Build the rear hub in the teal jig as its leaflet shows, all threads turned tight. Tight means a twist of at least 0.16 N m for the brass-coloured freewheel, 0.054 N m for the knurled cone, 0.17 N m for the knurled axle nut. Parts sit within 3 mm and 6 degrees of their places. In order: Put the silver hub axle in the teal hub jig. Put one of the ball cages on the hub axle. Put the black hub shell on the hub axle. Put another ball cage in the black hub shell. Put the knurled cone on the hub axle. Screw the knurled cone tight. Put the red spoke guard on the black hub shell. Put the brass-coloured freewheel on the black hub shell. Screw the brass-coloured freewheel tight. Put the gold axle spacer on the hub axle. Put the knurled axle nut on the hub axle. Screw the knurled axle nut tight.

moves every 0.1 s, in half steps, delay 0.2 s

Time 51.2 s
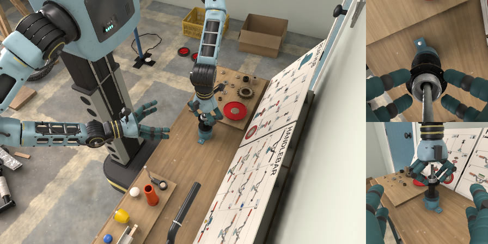C552 R469687393591517537537500407112t519434631i519566631m481566631r481434631e360632354 L510704405501600499563499422036t519526610i519474610m481474610r481526610e519613473

L500412507
L505412519501500503500
L516430540499498506500
L531472572493494512500
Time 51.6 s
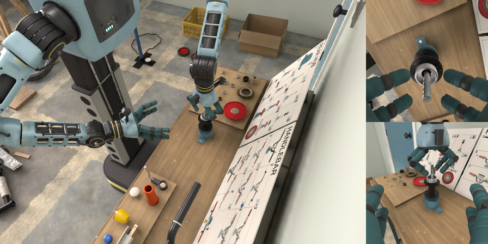C552 R469687393591517537537500407112t519434631i519566631m481566631r481434631e360632354 L510694405501600500563499422036t519526610i519474610m481474610r481526610e520608475

L547514605488490516500
L557544626482484522500
L560558634478482524500
L558562633476480525500
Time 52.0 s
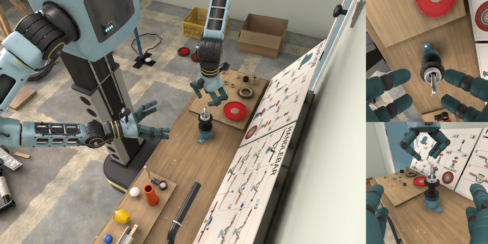C552 R469687393591517537537500407112t519434631i519566631m481566631r481434631e360632354 L514687415496600496565499424036t519526610i519474610m481474610r481526610e525604488

L556566632476480525500e484536647
L555572629476482525500e473536631
L556576625475482522500
L549580613478484517500
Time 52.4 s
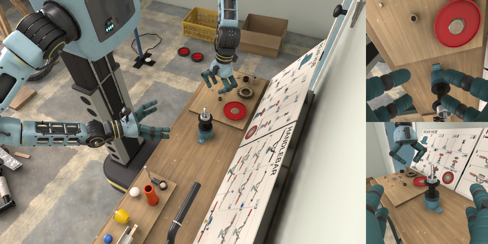C552 R469687394591518537537500407112t519434631i519566631m481566631r481434631e360632354 L524697436483597482573500432036t519526610i519474610m481474610r481526610e526610515

L541578595484488511500
L521570559490492505500
L506554525
L495534504499498502500
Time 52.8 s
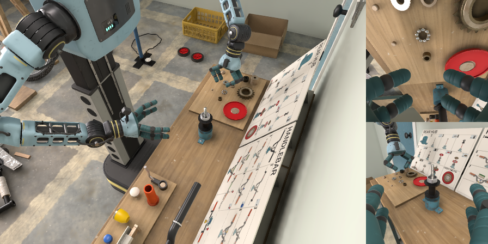C552 R469687394591518537537500407112t519434631i519566631m481566631r481434631e360632354 L532710455475591468579500439036t519526610i519474610m481474610r481526610e520616531

hold
hold
hold
hold
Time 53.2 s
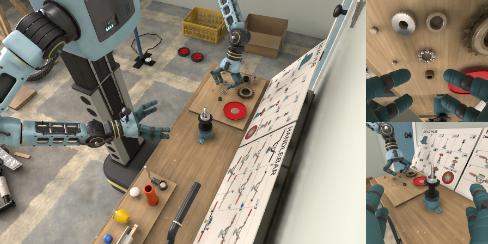C552 R469687393591518537537500407112t519434631i519566631m481566631r481434631e360632354 L533717458474590465580500440036t519526610i519474610m481474610r481526610e519620531

hold
hold
L498498499
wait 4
L497504498
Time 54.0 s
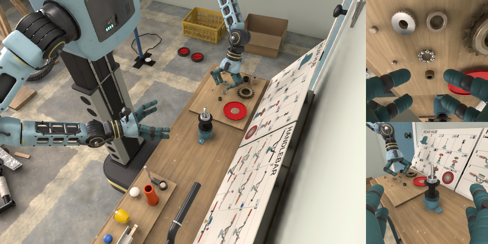C552 R469687394591518537537500407112t519434631i519566631m481566631r481434631e360632354 L532717458474590465580500440036t519526610i519474610m481474610r481526610e519620530

L495508497498500499500
L493510496
L494510494
L494512494
L492512493
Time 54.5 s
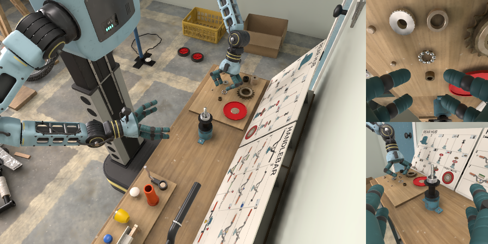C552 R469687394591518537537500407112t519434631i519566631m481566631r481434631e360632354 L532718457474590465580500440036t519526610i519474610m481474610r481526610e519621530

L493512496
L493512496
L495512497
L495512497
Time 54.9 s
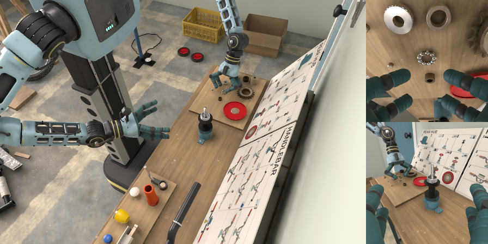C552 R469687394591518537537500407112t519434631i519566631m481566631r481434631e360632354 L531720456474590465580500440036t519526610i519474610m481474610r481526610e519622529

L495512497
L497512498
L498512499
L499512502
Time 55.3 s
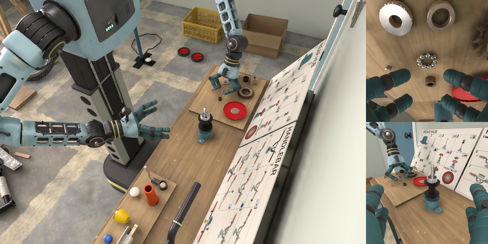C552 R469687394591518537537500407112t519434631i519566631m481566631r481434631e360632354 L530723455474590465580500440036t519526610i519474610m481474610r481526610e520623527

L497512501
L497512501
L498512499
L500512500
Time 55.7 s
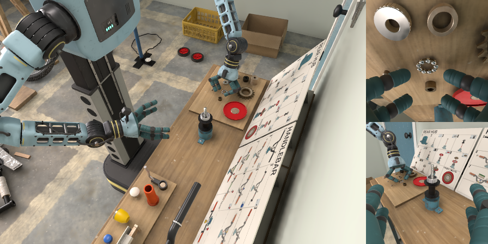C552 R469687394591518537537500407112t519434631i519566631m481566631r481434631e360632354 L530725455474590465580500440036t519526610i519474610m481474610r481526610e519625527

L499512502
L499498502
hold
hold
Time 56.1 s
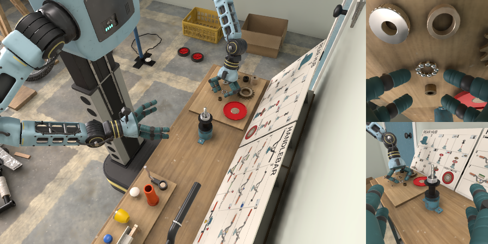C552 R469687394591517537537500407112t519434631i519566631m481566631r481434631e360632354 L530726455474590465580500440036t519526610i519474610m481474610r481526610e519626526

hold
hold
hold
Lt500495499i500505499m500505499r500495499
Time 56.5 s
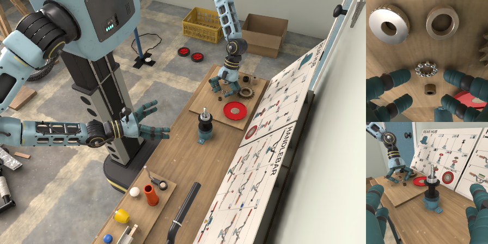C552 R469687394591518537537500407112t519434631i519566631m481566631r481434631e360632354 L531726455474590465580500440036t519526610i519474610m481474610r481526610e519626526

Lt500489499i500511499m500511499r500489499
L499500502r500489499
Lt500494499i500506499m500506499r500495499
Lt500500499i500500499m500505500r500495500
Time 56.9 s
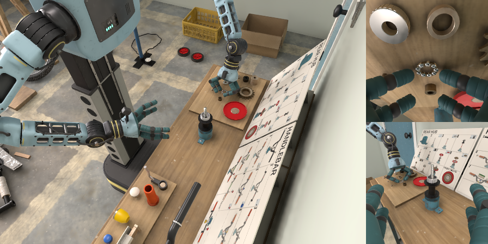C552 R469687394591518537537500407112t519434631i519566631m481566631r481434631e360632354 L530726455474590465580500440023t519519610i519480610m481480610r481519609e519626526

Lt500498499i500504498m500503499r500498499
Lt500497498i500506497m500503498r500496498
Lm500502498
Lt500497499m500502498
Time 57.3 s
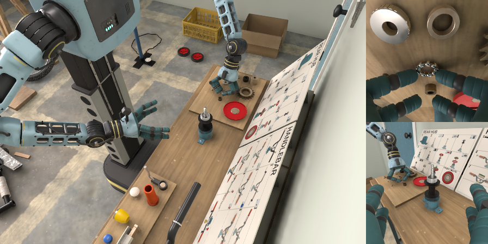C552 R469687394591518537537500407112t519434631i519566631m481566631r481434631e360632354 L530726455474590465580500440017t519516609i519483609m481486609r481514609e519626526

Lt500496499i500505498m500502499r500498499
Lt500496498i500506497m500503499r500498499
L499498502t500495498i500507497m500503499r500497499
L499494502
L499488502t500494496i500509495m500503498r500497498
L497480498t500493496i500510494m500503498r500497498
L493464489t500494497i500509495m500501499r500499499
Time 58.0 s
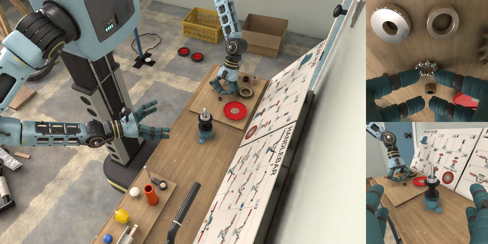C552 R469687393591518537537500407112t519434631i519566631m481566631r481434631e360632354 L530726455474590465580500440015t519515609i519484609m481490606r481510606e519625526

L486446473
L474426447m500500501r500500501
L462412419
L451404398i500510494m500501500r500499500
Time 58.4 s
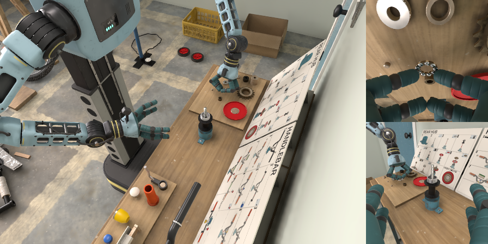C552 R469687394591518537537500407112t519434631i519566631m481566631r481434631e360632354 L530721453474590465580500440015t519515609i519484610m481492605r481508605e520623527

L446402388t500494496i500511493m500502499r500498499
L443402382t500493496i500512492m500503498r500497498
L441404381t500492495i500513491e522460417
L442406379i500514490m500503497r500497497
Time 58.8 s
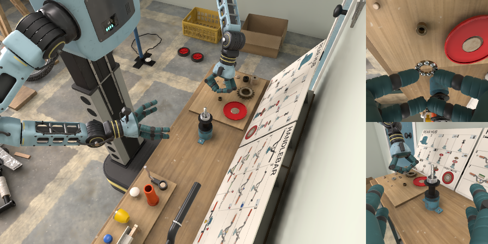C552 R469687394591518537537500407112t519434631i519566631m481566631r481434631e360632354 L523705438475590465580499441015t519515609i519484610m481493605r481507605e523617522

L442408379t500493495i500513491m500502498r500498498
L443418382t500492495
L447432391t500495497i500510494m500499501r500501501
L459462417t500496498i500508495m500497502r500503502
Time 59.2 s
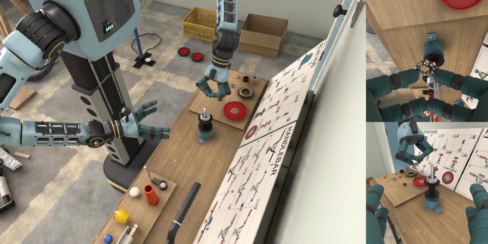C552 R469687393591518537537500407112t519434631i519566631m481566631r481434631e360632354 L514690418474590465580500440015t519515609i519484610m481494604r481506604e526611507

L472492446
L485506475t500494497i500510494m500500499r500499500
L493506491t500495497i500508495m500499500r500501500
Lr500501500
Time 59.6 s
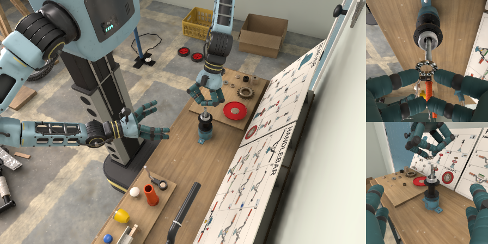C552 R469687393591517537537500407112t519434631i519566631m481566631r481434631e360632354 L507682402474590465580500440015t519515609i519484610m481492606r481508606e526608494

Lr500501500
hold
Li500509494m500501500r500499500
L498504503
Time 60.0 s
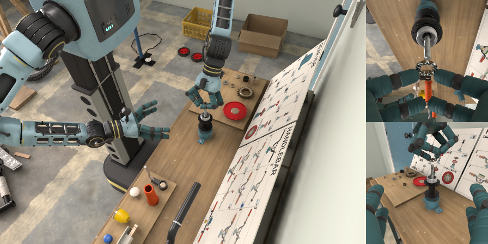C552 R469687393591518537537500407112t519434631i519566631m481566631r481434631e360632354 L506683400474590465580500440015t519515609i519484610m481491606r481509606e525609492

L500510504
L501518505
L502522504
L501526503
L499530502
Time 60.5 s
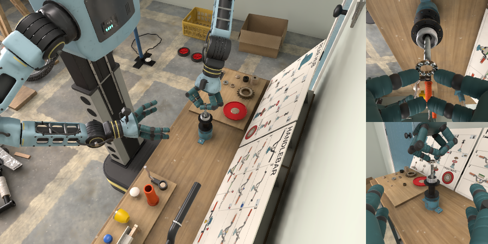C552 R469687393591518537537500407112t519434631i519566631m481566631r481434631e360632354 L506685401474590465580500440015t519515610i519484610m481492605r481508606e525610492

L498538503
L498550503
L500550504
hold
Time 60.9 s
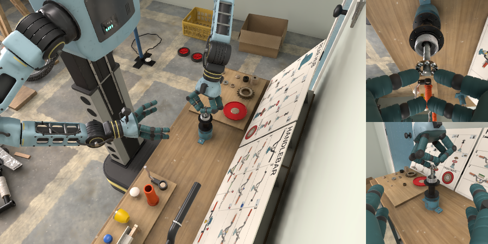C552 R469687393591518537537500407112t519434631i519566631m481566631r481434631e360632354 L506690400474590465580500440015t519515610i519484610m481492605r481508606e525613491

L499514502m500499500r500501500
hold
hold
hold
